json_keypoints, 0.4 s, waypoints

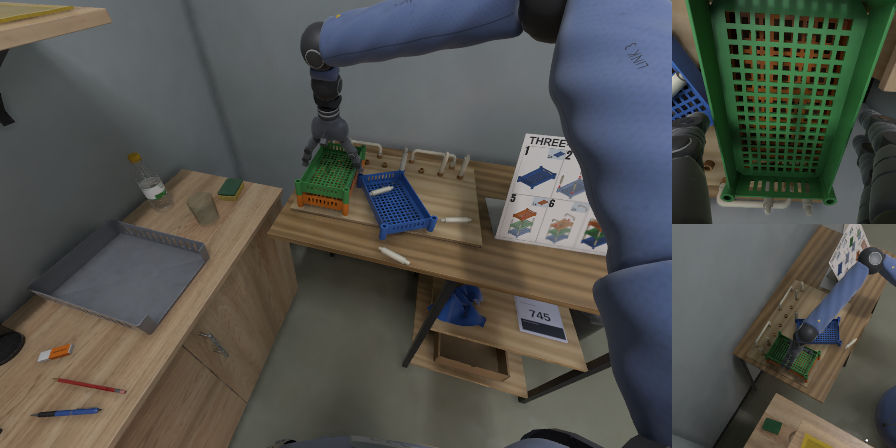R 908 -30 115, 16 -5 -99, 32 95 0, 152, tips 0 -92 177, 15 90 178, -15 90 179. Base. Camera 139 -7 628, 69 -3 -72, -5 -100 0
{"arm": {"points": [888.0, -24.4, 233.7, 879.9, -112.0, 115.0, 935.4, 51.1, 115.9], "thumb": [0.0, -92.1, 176.9], "index": [15.2, 90.1, 178.4], "middle": [-15.2, 90.2, 178.5]}, "base": [0.0, 0.0, 0.000]}

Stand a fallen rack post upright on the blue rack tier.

{"arm": {"points": [885.2, -30.8, 303.3, 883.3, -119.5, 185.2, 927.4, 47.1, 185.0], "thumb": [0.0, -90.1, 176.9], "index": [15.2, 88.2, 178.3], "middle": [-15.2, 88.1, 178.6]}, "base": [0.0, 0.1, 0.000]}
